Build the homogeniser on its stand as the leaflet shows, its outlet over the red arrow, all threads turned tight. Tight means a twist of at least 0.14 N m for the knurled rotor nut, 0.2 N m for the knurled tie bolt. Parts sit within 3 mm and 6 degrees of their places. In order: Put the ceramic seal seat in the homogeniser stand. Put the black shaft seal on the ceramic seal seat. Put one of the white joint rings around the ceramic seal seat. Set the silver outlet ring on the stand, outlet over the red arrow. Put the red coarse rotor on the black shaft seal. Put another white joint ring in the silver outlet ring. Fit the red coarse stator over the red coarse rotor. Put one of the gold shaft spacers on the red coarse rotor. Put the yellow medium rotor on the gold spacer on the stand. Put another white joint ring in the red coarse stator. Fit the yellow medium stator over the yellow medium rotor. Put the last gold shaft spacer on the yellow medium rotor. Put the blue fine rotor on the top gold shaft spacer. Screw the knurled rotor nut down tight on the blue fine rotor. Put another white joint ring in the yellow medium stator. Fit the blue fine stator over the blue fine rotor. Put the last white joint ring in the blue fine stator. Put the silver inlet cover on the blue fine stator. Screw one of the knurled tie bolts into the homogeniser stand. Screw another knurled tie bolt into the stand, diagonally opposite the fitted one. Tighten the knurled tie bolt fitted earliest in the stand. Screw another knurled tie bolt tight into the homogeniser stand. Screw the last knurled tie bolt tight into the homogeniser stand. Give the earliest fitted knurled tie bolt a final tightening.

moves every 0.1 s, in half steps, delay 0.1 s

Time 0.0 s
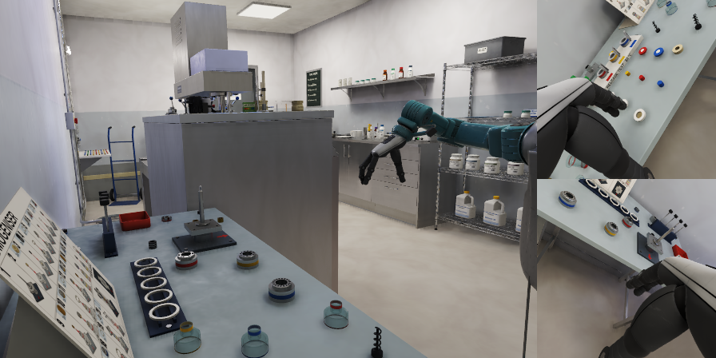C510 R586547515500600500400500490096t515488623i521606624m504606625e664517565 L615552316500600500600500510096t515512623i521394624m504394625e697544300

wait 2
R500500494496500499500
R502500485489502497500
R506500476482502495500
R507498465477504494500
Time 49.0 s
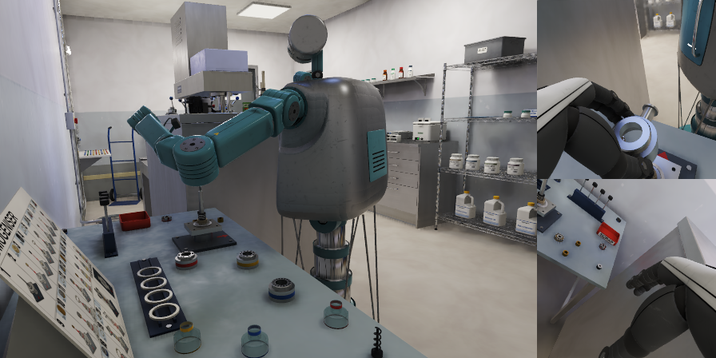C510 R514508638500600500402500480096t515488623i521606624m504606625e588500676 L445541520544589488476499403050t515487624i524422625m506421625e458521452

hold
hold
hold
L500524500
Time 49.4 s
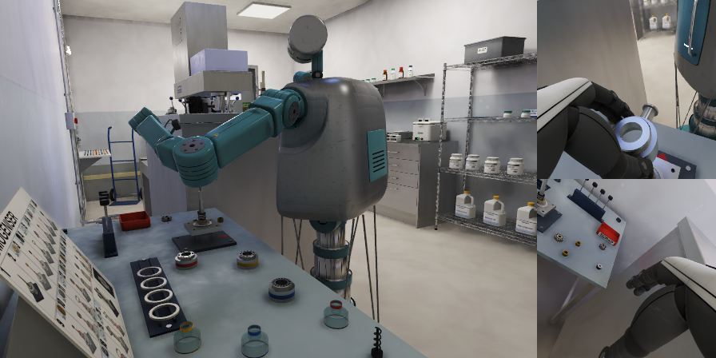C510 R514508638500600500402500480096t515488623i521606624m504606625e588500676 L445541520544589488475500403050t515487624i524422625m506421625e458522452

L500552500501500498500
L502580499
L502594501499500498500
L501594502499498498500
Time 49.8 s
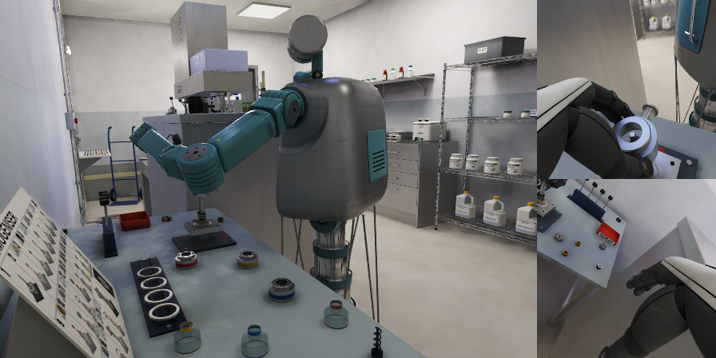C510 R514508638500600500402500480096t515488623i521606624m504606625e588500676 L445553520545589489475501403050t515487624i524422625m506421625e461526452

L500582500499498498500
L500562500
L500544500
L500532500500500500500
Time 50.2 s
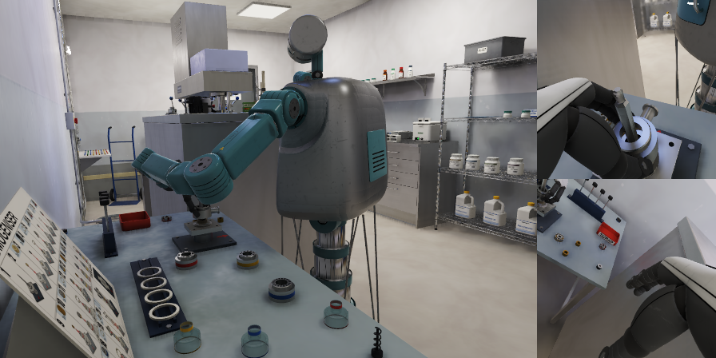C510 R514508638500600500402500480096t515488623i521606624m504606625e588500676 L445570520546588489476501403050t515487624i524422625m506421625e465533454

L500526500
L500516500
hold
hold
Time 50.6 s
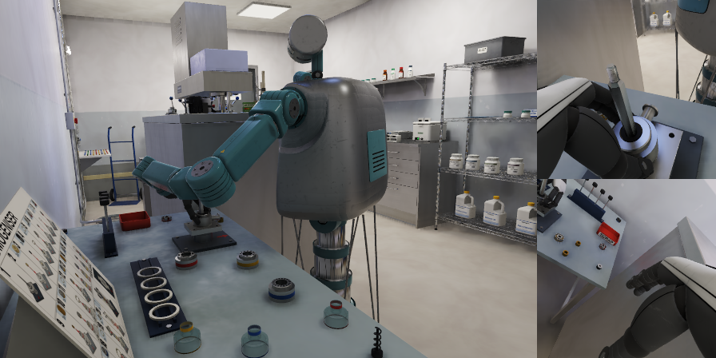C510 R514508638500600500402500480096t515488623i521606624m504606625e588500676 L445574520547588489476501403050t515487624i524422625m506421625e465534455

L500500500t502484498i499508499m500507499
Lt501494500i500503500m500502500
Lt500501500i500499500m500499500
Lt500501500i500499500m500499500
Lt500502500i500498500m500498500
Lt500502500i500498500m500498500
Lt500505500i500493500m500494500
Lt500508500i500490500m500491500
Lt500506500
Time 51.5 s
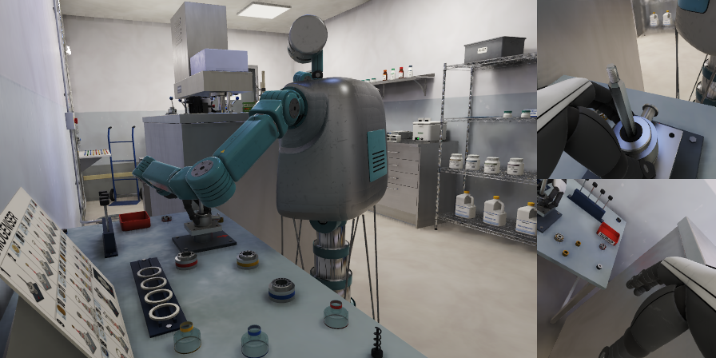C510 R514508638500600500402500480096t515488623i521606624m504606625e588500676 L445574520546588489476501403065t515494625i524414626m506414625e465534455

hold
hold
hold
L500496500
L500472500
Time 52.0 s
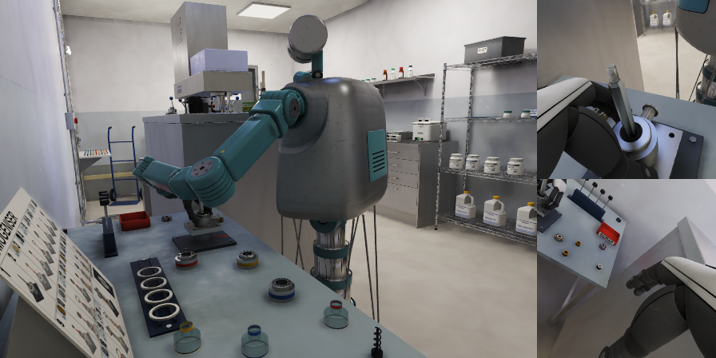C510 R514508638500600500402500480096t515488623i521606624m504606625e588500676 L445574520547588489476501403072t515497625i524410626m506410625e465534455

L500444500t500499500
L500412500
L500392500
L500388500
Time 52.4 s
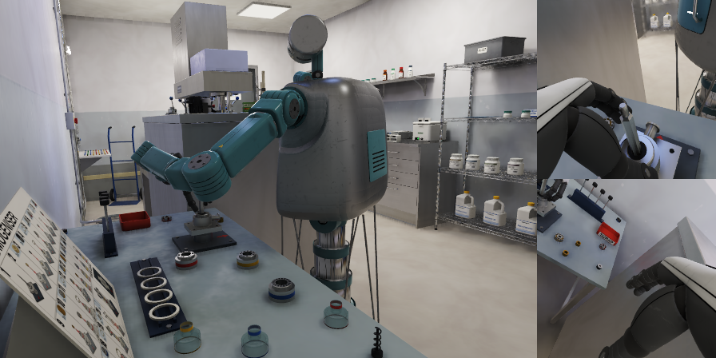C510 R514508638500600500402500480096t515488623i521606624m504606625e588500676 L445561520546588489476501403072t515497625i524410626m506410625e464531453

L499398502t500498500i500502500m500503500
L493424510501500502500t500496500i500504500m500505500
L482454524501498504500t500496500m500505500
L464482550503496510500t500496500i500504500m500505500
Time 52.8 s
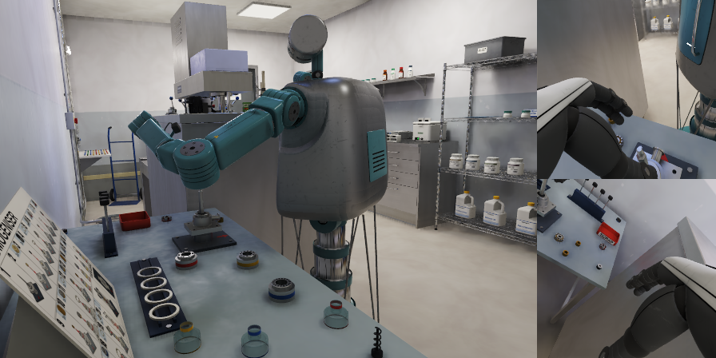C510 R514508638500600500402500480096t515488623i521606624m504606625e588500676 L443541523544589489476500403065t516494625i524413626m506414625e457523455

L446502574504494515500t500496500i500504500
L436518589505492519500t500498500i500501500m500501500
L431530594504492520500t500491500i499504500m500504500
L430536597504492522500t500499500i499500500m500501500
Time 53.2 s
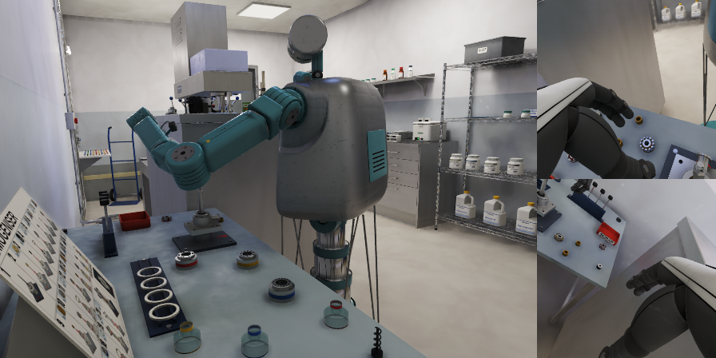C510 R514508638500600500402500480096t515488623i521606624m504606625e588500676 L433543537536593493480501402059t516491625i524416626m506417625e450526466

L430540597505492524500t500493500i500504500m500504500
L430544597505490524500t499502500i501500500m500498500
L431546594505490524500
L431548594503492524500i500499500
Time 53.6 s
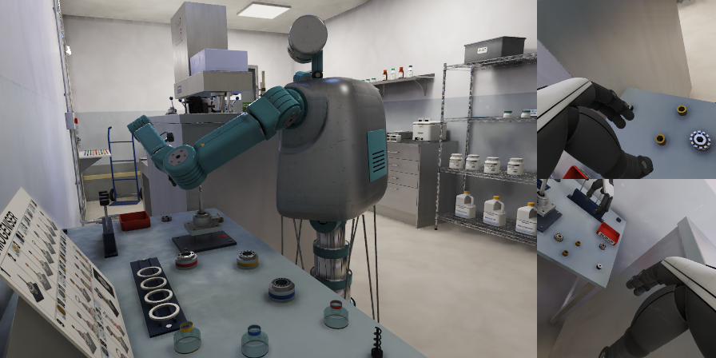C510 R514508638500600500402500480096t515488623i521606624m504606625e588500676 L417551558522598497486500401053t515486625i524418626m506419625e444529483

L431550594502492522500t500502500
L435550591502492522500
L441548583502492522500
L454538563503494518500
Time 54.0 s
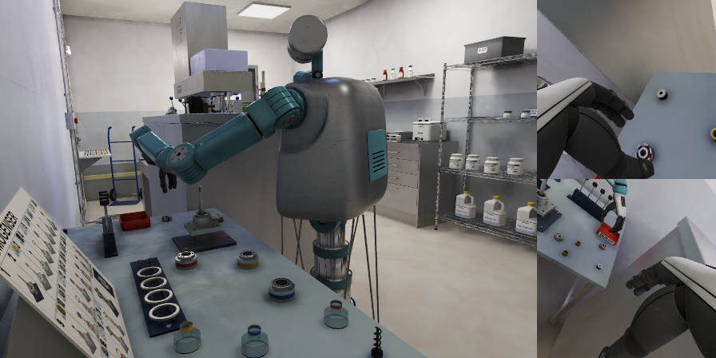C510 R514508638500600500402500480096t515488623i521606624m504606625e588500676 L402562579506600499492500400056t515489625i524418626m506417625e441529505

L466528543501496512500
L481516522500498508500
hold
hold
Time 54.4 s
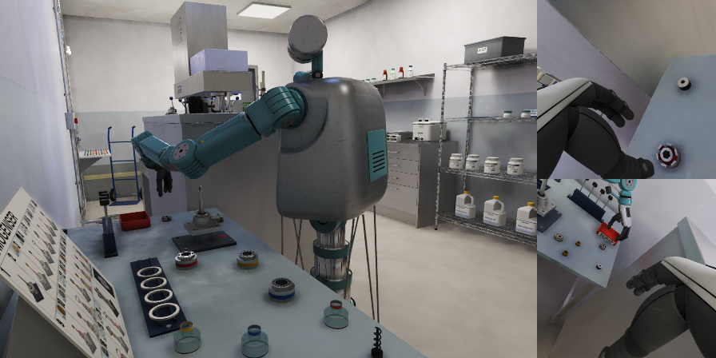C510 R514508638500600500402500480096t515488623i521606624m504606625e588500676 L397566585500600500493500400056t515489625i524418626m506417625e441527512

hold
L500502500
hold
Le492488488
Le486478481
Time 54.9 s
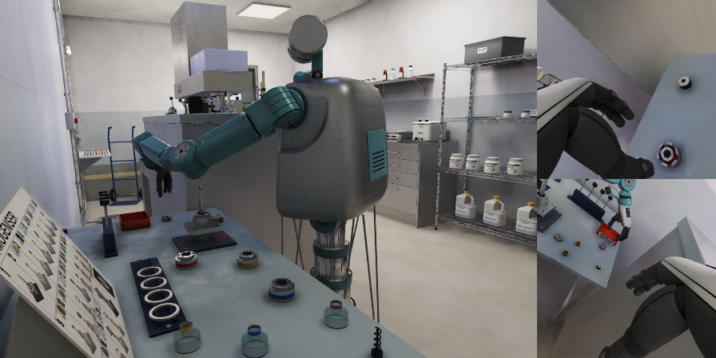C510 R514508638500600500402500480096t515488623i521606624m504606625e588500676 L397566585500600500493500400056t515489625i524418626m506417625e441527511

Le486474481
Le488478487
hold
hold
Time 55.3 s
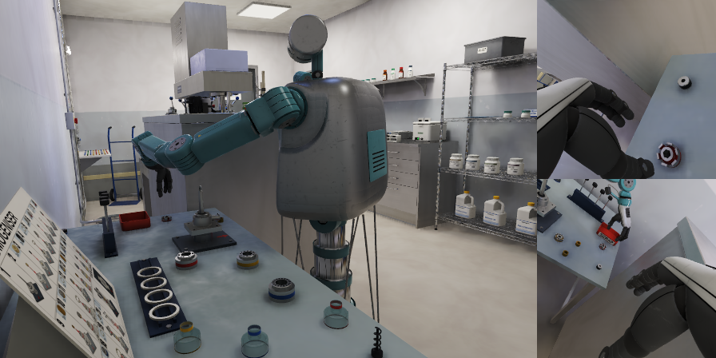C510 R514508638500600500402500480096t515488623i521606624m504606625e588500676 L397566585500600500493500400057t515489625i524418626m506417625e439523508

hold
L500522500502490499500
L500546500502478499500
L502572499500470500500
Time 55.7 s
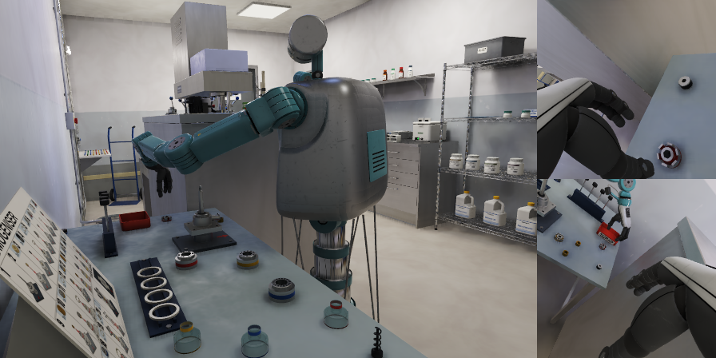C510 R514508638500600500402500480096t515488623i521606624m504606625e588500676 L397567585500600500496500400057t515489625i524418626m506417625e439523507

L502582501500468500500
L502574501500474500500
L501552502500484500500
L500526500
